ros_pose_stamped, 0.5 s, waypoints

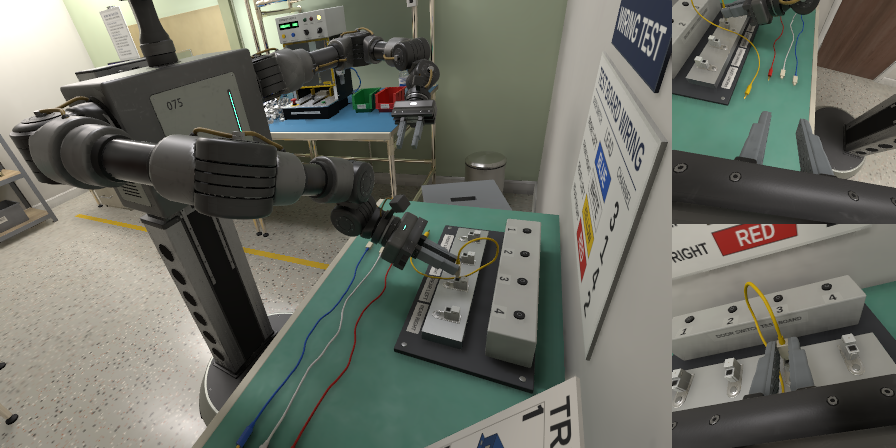R 655 31 884, 91 8 -42, 9 -100 1, 12. L 438 353 985, 8 -78 -62, -100 -10 0, 30. Base. Camera 799 -474 1309, -53 67 -52, 83 53 -15
right_pose: {position: {x: 0.6550, y: 0.0309, z: 0.8840}, orientation: {x: -0.841, y: -0.040, z: -0.540, w: 0.022}}
right_gripper: {position: 0.0117}
left_pose: {position: {x: 0.4381, y: 0.3526, z: 0.9853}, orientation: {x: 0.665, y: -0.604, z: 0.325, w: 0.294}}
left_gripper: {position: 0.0300}
base: {forward: 0.0000, left: 0.0000, turn_left: 0.000}

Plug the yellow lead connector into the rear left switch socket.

right_pose: {position: {x: 0.6552, y: 0.0311, z: 0.8724}, orientation: {x: -0.841, y: -0.040, z: -0.539, w: 0.023}}
right_gripper: {position: 0.0000}
